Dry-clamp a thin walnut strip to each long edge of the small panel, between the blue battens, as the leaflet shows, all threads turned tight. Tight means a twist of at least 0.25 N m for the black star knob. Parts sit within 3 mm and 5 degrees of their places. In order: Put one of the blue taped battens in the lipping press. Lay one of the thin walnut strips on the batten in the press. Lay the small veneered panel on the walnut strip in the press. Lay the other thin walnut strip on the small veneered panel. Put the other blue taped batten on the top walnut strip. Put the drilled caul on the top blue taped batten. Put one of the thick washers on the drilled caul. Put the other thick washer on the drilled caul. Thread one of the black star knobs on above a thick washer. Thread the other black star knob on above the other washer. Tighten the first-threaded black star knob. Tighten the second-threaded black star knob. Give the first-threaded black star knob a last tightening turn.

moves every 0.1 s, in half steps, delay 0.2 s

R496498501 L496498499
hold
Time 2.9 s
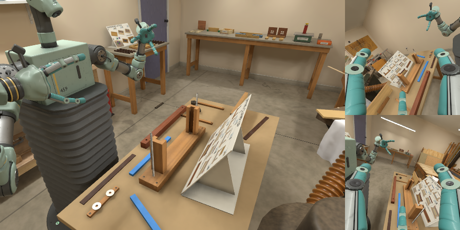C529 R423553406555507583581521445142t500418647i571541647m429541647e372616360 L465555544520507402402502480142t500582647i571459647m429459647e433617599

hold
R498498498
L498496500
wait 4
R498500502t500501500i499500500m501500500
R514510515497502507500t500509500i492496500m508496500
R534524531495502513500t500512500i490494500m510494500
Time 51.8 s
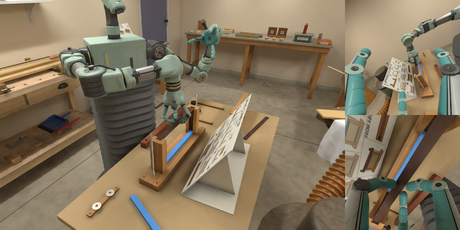C529 R502619444508600495414510550020t500477633i513509632m488509631e431566424 L539555529465507407406501535142t500582647i571459647m429459647e541617593

R496570501
R496580501
R496586501
R497586500
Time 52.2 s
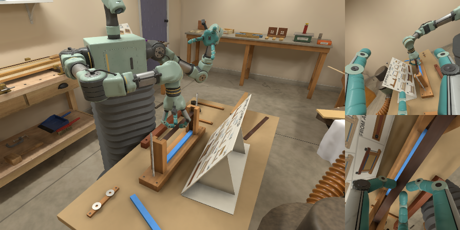C529 R503624444508600495414510550020t500477633i513509632m488509631e431570424 L539555529465507407406501535142t500582647i571459647m429459647e541617593

R497584500
R499580501
R497568503
R497554503
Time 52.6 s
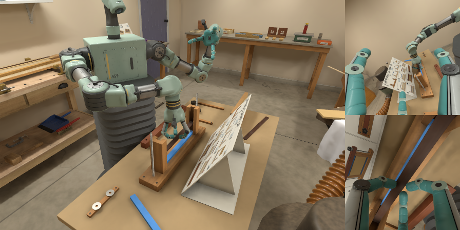C529 R503640444508600495414510550020t500477633i513509632m488509631e431579425 L539555529465507407406501535142t500582647i571459647m429459647e541617593

R496538501
R497528500
hold
hold
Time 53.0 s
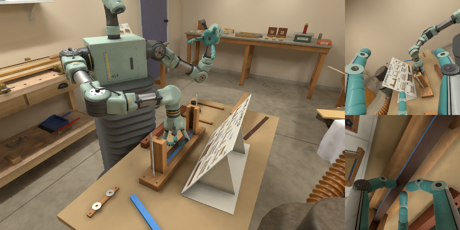C529 R503649444508600495414510550020t500477633i513509631m488509631e430586426 L539555529465507407406501535142t500582647i571459647m429459647e541617593

hold
hold
R496498501
hold
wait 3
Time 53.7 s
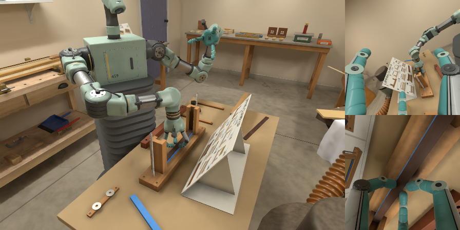C529 R502651444508600495414510550020t500477633i513509631m488509631e430587426 L539555529465507407406501535142t500582647i571459647m429459647e541617593

hold
L494498497501500501500
L496498493503502503500
L493498487506504506500e508496489
L493498482509504508500e513494484
L491500477510506510500e516494479
L490500473513506513500e518492476
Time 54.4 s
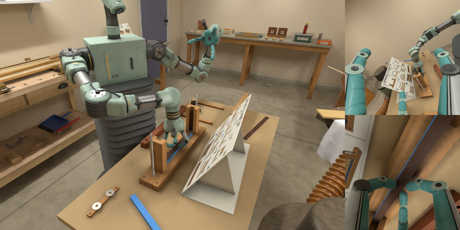C529 R502651444508600495414510550020t500477633i513509631m488509631e430587426 L539555528464508407407500536142t500582647i571459647m429459647e542617592

L489500469514506514500e520490472
L486500463518506516500e523486469
L483502460521506518500e524482467
L480502458524508518500e527480465
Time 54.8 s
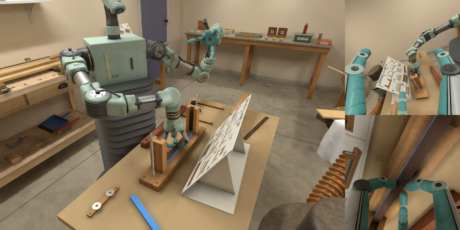C529 R502651444508600495414510550020t500477633i513509631m488509631e430587426 L538555524460511409408491539142t500582647i571459647m429459647e544615589

L480502455528506520500e528476463
L477502452530506521500e530472459
L477502449533504521500e530468459
L474504449535502521500e530464459
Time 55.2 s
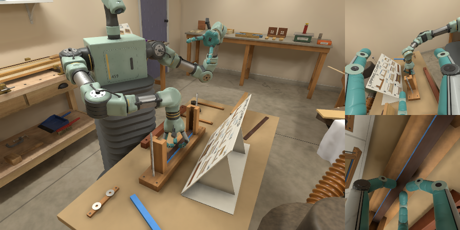C529 R502651444508600495414510550020t500477633i513509631m488509631e430587426 L536556517455518412411477540142t500582647i571459647m429459647e548612583

L474504449540500520500e531460458
L473504451542496520500e530456459
L472504452544494518500e530452459
L473506453547490518500e527448462
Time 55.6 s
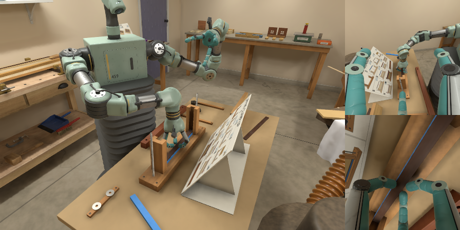C529 R502651444508600495414510550020t500477633i513509631m488509631e430587426 L533558509451529418416459536142t500582647i571459647m429459647e553607577

L473508456548486517500e525446463
L476508459550480515500e524442467
L479510462550476515500e523440469
L483512466551472514500e520436475
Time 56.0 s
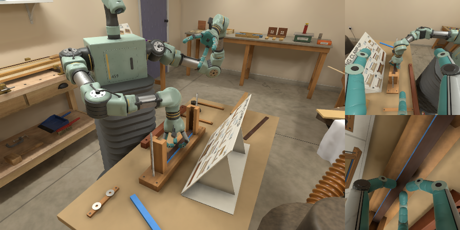C529 R502651444508600495414510550020t500477633i513509631m488509631e430587426 L529559502451544425420443520142t500582647i571459647m429459647e558598570

L487514470550466513500
L491514475550460510500
L496514482548456511500
L503514486547452510500e510434493
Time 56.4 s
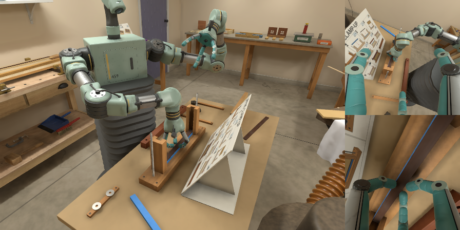C529 R502651444508600495414510550020t500477633i513509631m488509631e430587426 L527562496456560433424435491142t500582647i571459647m429459647e561588566

L507514490545448508500e508436500
L513516496542444508500e504434504
R499496501 L517516500540438506500e504436510
Re503500503 L521516507537436506500e500440514
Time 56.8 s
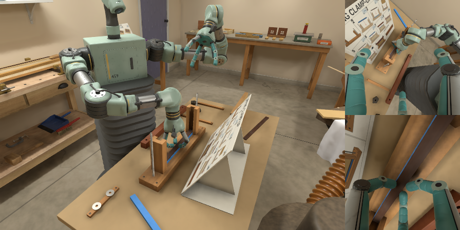C529 R502651444508600495414510550020t500477633i513509632m488509631e430587426 L527565493468575442435438456142t500582647i571459647m429459647e563578564

L525514511534432506500e497444517
L530514516531432506500e496448518
L533514518527430504500e494452520
L534512523524430504500e493454524
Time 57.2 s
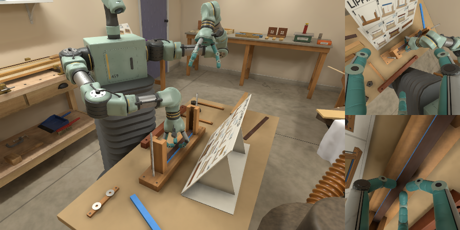C529 R503651444508600495414510550020t500477633i513509631m488509631e430587426 L531569494484586451457449425142t500582647i571459647m429459647e563568566

L534512525520430503500e492458525
L535512530517430503500e492466525
L535512532516430501500e492470525
L534512534514432503500e492474525
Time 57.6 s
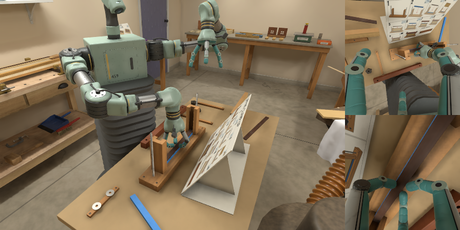C529 R503651444508600495414510550020t500477633i513509631m488509631e430587426 L538571497498592461491461409142t500582647i571459647m429459647e562560570

L534512534511434503500e490476527
L531510534508436503500e490478527
L531510534507438501500e492484525
L527510535507442501500e492486523
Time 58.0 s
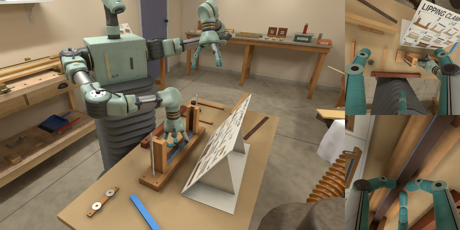C529 R503651444508600495414510550020t500477633i513509631m488509631e430587426 L544574502510595470527468409142t500582647i571459647m429459647e561556574

L526510534504446501500e492490520
L523510531504450501500e493492521
L520508528501454501500e493494518
L517508528501456501500e494496517
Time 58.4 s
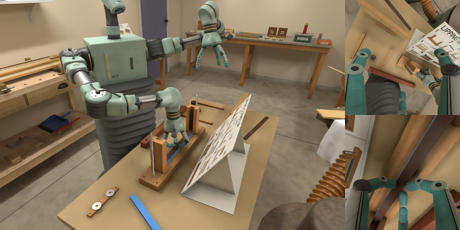C529 R503651444508600495414510550020t500477633i513509631m488509631e430587426 L549576508517596478555472422142t500582647i571459647m429459647e560553579

L514508525501462501500e496500516
L511506523501466501500e496498513
L510506518500470500500e496498510
L509504517500474500500e497500508
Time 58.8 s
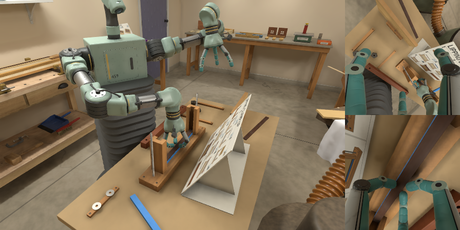C529 R503651444508600495414510550020t500477633i513509631m488509631e430587426 L553578513521596484573473437142t500582647i571459647m429459647e558553582

L506504514500480500500e496496507
L503502511500484500500e499500504
L500500508
L499498504500494500500
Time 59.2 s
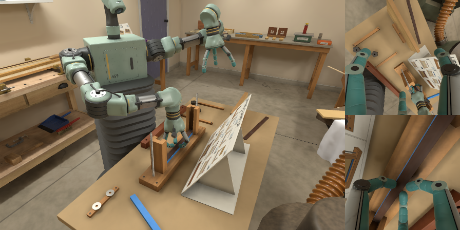C529 R503651444508600495414510550020t500477633i513509631m488509631e430587426 L555579515523597487582474449142t500582647i571459647m429459647e558552584

L497498503
hold
hold
hold
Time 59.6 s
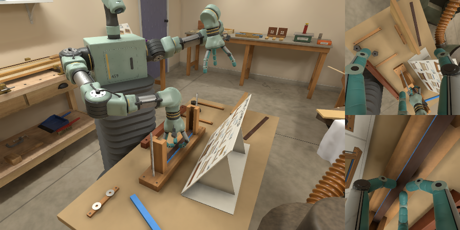C529 R503651444508600495414510550020t500477633i513509631m488509631e430587426 L555580516523597488584474453142t500582647i571459647m429459647e558552584

hold
L494494503
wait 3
R497498500i500498499m500497499 L511512500501500499500t500498500i498501500m502501500
Rt500501499i500499500m500499500 L531530500503500497500t500490500i491505500m509505500
R497500500t500499500i501500500m499500500 L555556498501500493500t500488500i490506500m510506500
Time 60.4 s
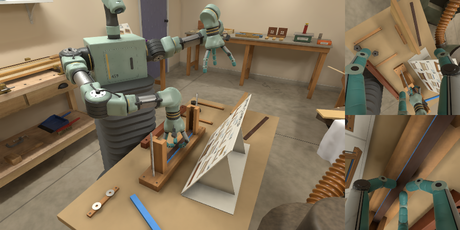C529 R503651444508600495414510550020t500477633i513509631m488509631e430587426 L555580516523597488584474453142t500582647i571459647m429459647e558552585

R496494501t500498500i502501500m498501500 L572574498500500492500t500489500i490506500m510506500
R492474500497500497500t500497500i503502500m497502500 L583586498t500493500i491505500m509505500
R480448497494500492500t500493500i509505501m491505501 L589590498501498496500t500494500i490506500m510506500
R456430487490498482500t500496500i509504501m491504501 L592592498504498507500t500495500i490506500m510506500
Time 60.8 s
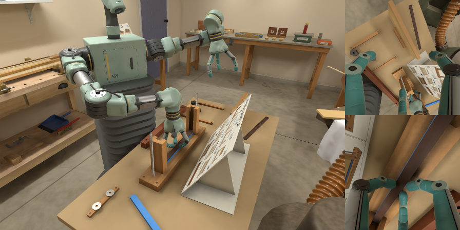C529 R502651444508600495414510550021t500476633i513509631m487509631e430587426 L562587516526596489584472453124t500570647i561465647m439465647e558557586

R428426479486496472500i508503501m492503501 L593592497510498518500t500494500i490506500m510506500
R402428470483494469500 L588590497513500530500t500493500i490506500m510506500
R385432465482494473500t500501499 L581588496514500534500t500492500i490506500m510506500
R378434461484494484500m499500500e375468452 L566582496513500533500t500492500i490506500m510506500
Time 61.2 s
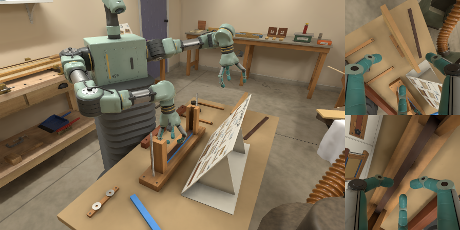C529 R498642442516598490415519548037t500471633i522514632m478514632e423583421 L577602516523597492585476453102t500563647i549472647m451472647e558562588

R375438461489494497500m499500500 L552578498510500527500t500492500i490506500m510506500
R374440459490492507500 L534566500504500518500t500491500i489506500m511506500
R371442459492492511500 L517554503501500510500t500491500i491505500m509505500
R370442458492492511500 L504532501t500489500i495503500m505503500
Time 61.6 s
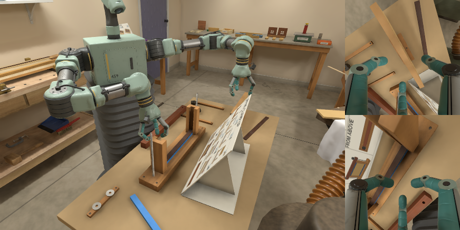C529 R480632436528594482416533543039t500472632i524514633m476514633e402578412 L588616515505600499587496451077t500553647i538478647m462478647e560562581

R368442459492492511500 L499514501t500488500i497502500m503502500
R370442458493492513500 Lt500495500
R370444458493492513500 Lt500495498i491505497m509505497
R371444456493492513500 Lt500496500i499500500m501500500
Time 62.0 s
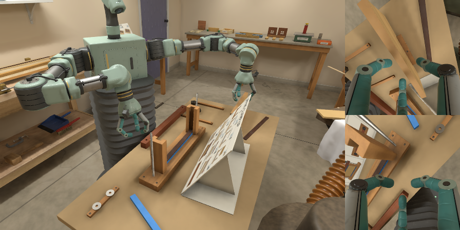C529 R460623429524595479412530538040t500472632i524514633m476514633e384569409 L591623515500600500587500451057t500541647i530483647m470483647e561564580

R373444458493492513500 Lt500494499i495503498m505503498
R371442456494492514500 Lt500490498i491505497m509505497
R370442458494492514500 Lt500499501i503498501m497498501
R370442458497492514500 Lt500501501
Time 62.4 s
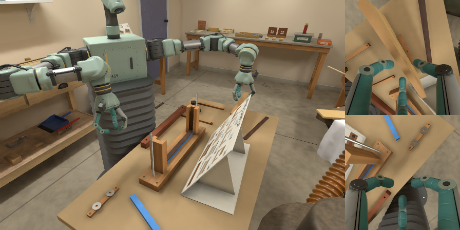C529 R442615422519595476409527533040t500472632i524514633m476514633e364561410 L591623515500600500587500451047t500535646i525485646m475485646e561564580

R371444459499492516500
R373444458497494514500
R377446459496494513500
R388452462494496511500
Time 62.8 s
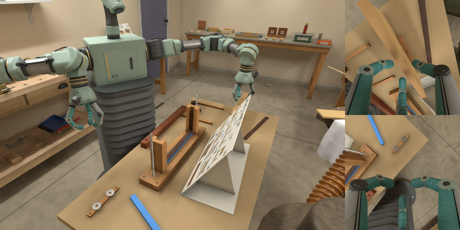C529 R420606415512596474406520528040t500472632i524514633m476514633e343555417 L591623515500600500587500451047t500532647i527484647m473484647e561564580

R402458468493496510500
R422466476492498508500
R439472482
R462482490
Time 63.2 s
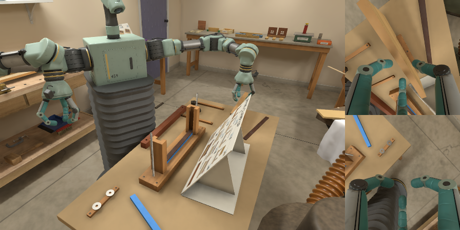C529 R403599409508596473404515525040t500472632i524514633m476514633e328553426 L591623515500600500587500451049t500533647i528484647m472484647e561564579

hold
hold
hold
hold
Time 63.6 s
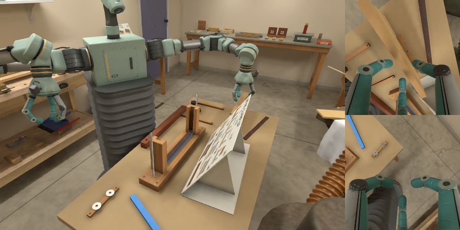C529 R394595406505595470404513524040t500472632i524514633m476514633e322554430 L591623515500600500587500451049t500533647i528484647m472484647e561564579

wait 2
L494516500
L492532500500502500500
L492544500
L493544501
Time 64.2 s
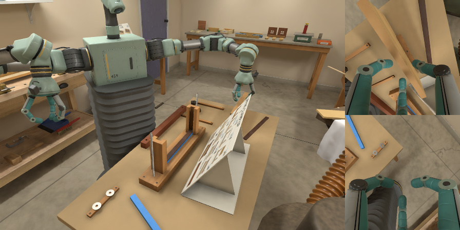C529 R394594405505595469404513524040t500472632i524514633m476514633e322554430 L591624515500600500587500451049t500533647i528484647m472484647e561564579

L494538500
L496530501500500500500
hold
hold
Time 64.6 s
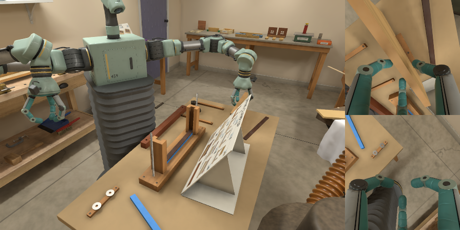C529 R394595405505595469404513524040t500472632i524514633m476514633e322554430 L590630515500600500587500451049t500533647i528484647m472484647e561566579

hold
hold
L499498501
hold
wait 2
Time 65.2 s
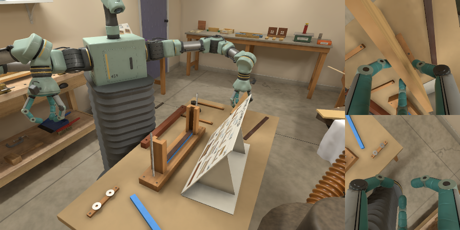C529 R394595405505595469404513524040t500472632i524514633m476514633e322554430 L590633515500600500587500451049t500533647i528484647m472484647e561566579

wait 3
Lt500493503i492505500m508505500
Lt500491502
Lt500490501i492505500m508505500
Lt500485498i495503500m505503500
Lt500485497
Lt500484495i497502499m503502499
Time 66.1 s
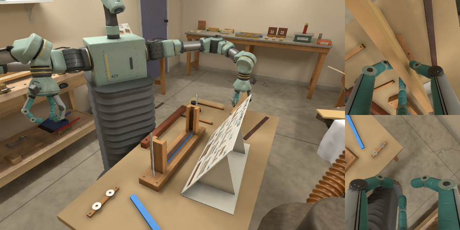C529 R394595405505595469404513524040t500472632i524514633m476514633e322554430 L590633515500600500587500451033t500524649i522488647m478488647e561566579

Lt500483494i495504498m505505498
L499498501t500483493i494508497m506508497
Li493512495m507512495
Li492516494m508516494
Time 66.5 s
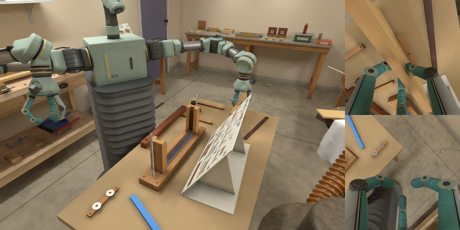C529 R394595405505595469404513524040t500472632i524514633m476514633e322554430 L590633515500600500587500451027t500516648i520485648m480485648e561566579

Li492517494m508517494
hold
hold
L499486501
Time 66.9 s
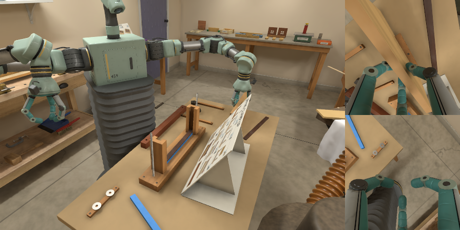C529 R394595405505595469404513524040t500472632i524514633m476514633e322554430 L590633515500600500587500451026t500517649i519487647m481487647e561566579

L499474501
L499458501e500484494
L497448500e500478494
L494442500e501482493
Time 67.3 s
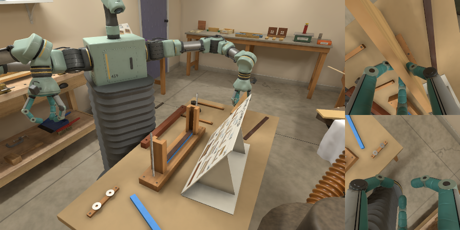C529 R394595405505595469404513524040t500472632i524514633m476514633e322554430 L590632515500600500587500451026t500518649i519488647m481488647e561566579

L494448500e500484494
L496462501
hold
hold
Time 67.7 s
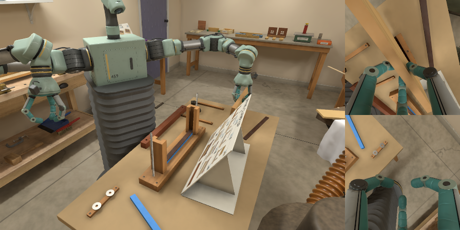C529 R394594406505595469404513524040t500472632i524514633m476514633e322554430 L590625515500600500587500451025t500518649i519489647m481489647e561564579

L497492500
hold
hold
hold
hold
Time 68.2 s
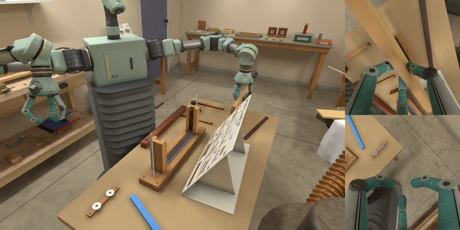C529 R394594405505595469404513524040t500472632i524514633m476514633e322554430 L590624515500600500587500451025t500518650i519489647m481489647e561563579

L496466499
L492436497
L480398489
L466378480
L446370463
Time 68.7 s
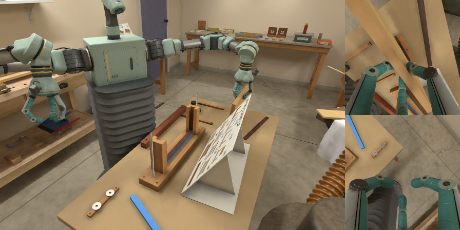C529 R394594406505595469404513524040t500472632i524514633m476514633e322554430 L590619515500600500587500451025t500518650i519489647m481489647e561562579

L428376451
L411390437
L399406428
L391422422
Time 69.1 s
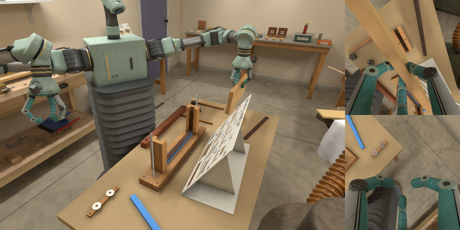C529 R394594406505595469404513524040t500472632i524514633m476514633e322554430 L582600509500600500587500451025t500518650i519489647m481489647e561556576

L385434420
L381442418
L380448417
L380450417e487452402
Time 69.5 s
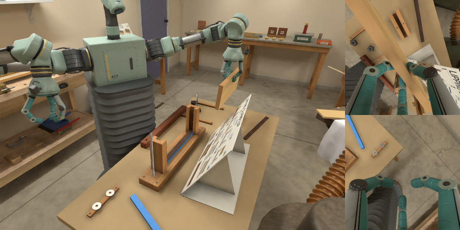C529 R394595405505595469404513524040t500472632i524514633m476514633e322554430 L565588496501600500587500451025t500518650i519489647m481489647e561548566

L380450417
L380450417
L380450417
L380452417
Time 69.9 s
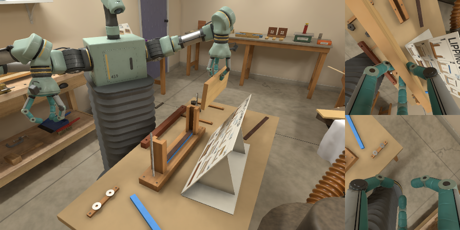C529 R394594405505595469404513524040t500472632i524514633m476514633e322554430 L547581482501600500587500451025t500518650i519489647m481489647e559541551

L381452415
L381452415
L381456415499498499500
L378468415494498494500
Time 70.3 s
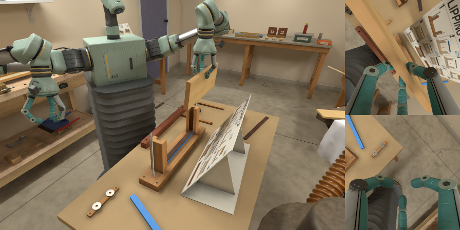C529 R394595405505595469404513524040t500472632i524514633m476514633e322554430 L528574469501600501587500451025t500518650i519489647m481489647e554534534

L377484417490498487500
L385514425483500477500
L401542438477500469500
L428568456476502468500
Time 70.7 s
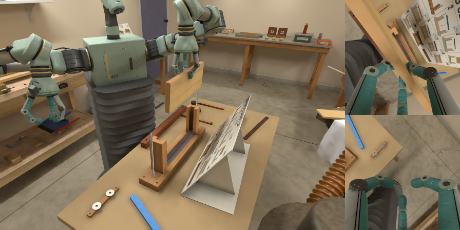C529 R394595405505595469404513524040t500472632i524514633m476514633e322554430 L509570454505600498587495452025t500518650i519489647m481489647e544529516

L453580473479502470500
L476576490484500479500
L490564499
L497540503494500494500
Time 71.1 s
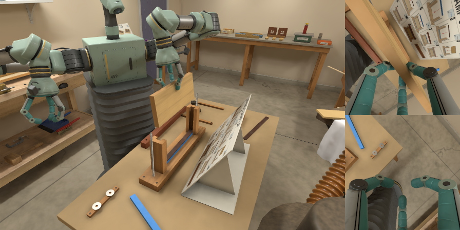C529 R393595405505595470404513524040t500472632i524514633m476514633e322554430 L498581446522597487584475453025t500518650i519489647m481489647e537530503

hold
hold
hold
hold
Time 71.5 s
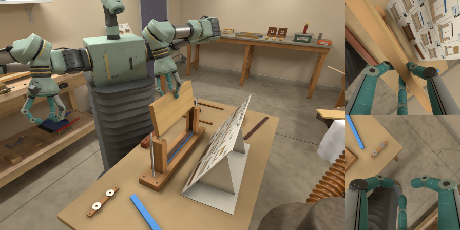C529 R394595405505595470404513524040t500472632i524514633m476514633e322554430 L498588446525595484583470454025t500518650i519489647m481489647e537535500

hold
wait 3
L503494506
hold
R500496503
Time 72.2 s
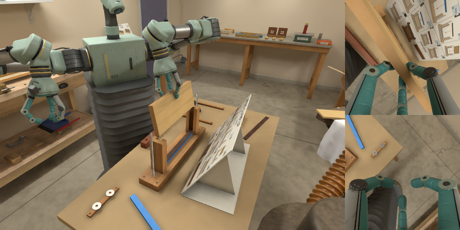C529 R394595405505595470404513524040t500472632i524514633m476514633e322554430 L498588446525595484583470454025t500518650i519489647m481489647e537535500

hold
hold
L500500508497500497500
L499504510497500494500
L499506513
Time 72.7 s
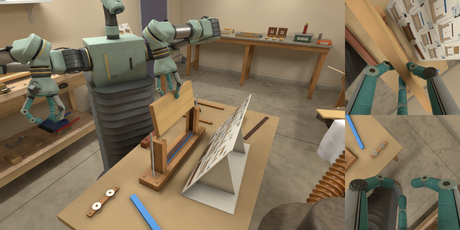C529 R394595405505595470404513524040t500472632i524514633m476514633e322554430 L498588446525595484583470454025t500518650i519489647m481489647e537535500

L500506508
L499506507
L500508506
L501504507
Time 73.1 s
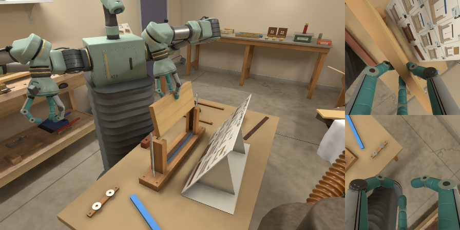C529 R393595405505595470404513524040t500472632i524514633m476514633e322554430 L498590447528595483583468454025t500518650i519489647m481489647e537535500

L504502510
hold
L501498507501500499500
L500500503
